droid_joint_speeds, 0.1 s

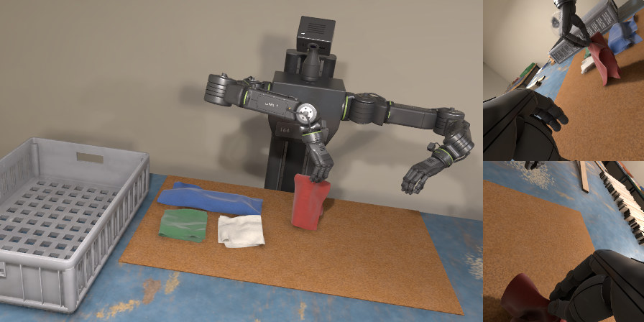R joints 107 20 -97 99 89 -62 37, 490 54 162, -10 -9 -99, 70 71 -13, 0, tips 14 32 104, 19 43 106, 6 42 107, -11 38 102, -23 40 92. L joints 86 89 -81 105 128 -56 -49, 464 343 157, 15 -21 -97, -55 79 -26, 46, tips 12 -10 105, 17 -69 105, 3 -68 105, -11 -69 102, -23 -71 92. Torso joints 619. Base. Camera 1856 -92 807, -91 -6 -41, -11 99 10

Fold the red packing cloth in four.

[0.10, 0.01, -0.07, 0.21, -0.08, -0.19, 0.71, 1.00, 0.000, 0.000, 0.000, 0.000, 0.000, 0.000, 0.000, 0.000, 0.000, 0.000, 0.000, 0.000, 0.000, 0.000, 0.000, 0.00, 0.00, 0.00, 0.00, 0.00, 0.00, 0.00, 0.43, 0.000, 0.000, 0.000, 0.000, 0.000, 0.000, 0.000, 0.000, 0.000, 0.000, 0.000, 0.000, 0.000, 0.000, 0.000, 0.000, 0.000, 0.000, 0.00]
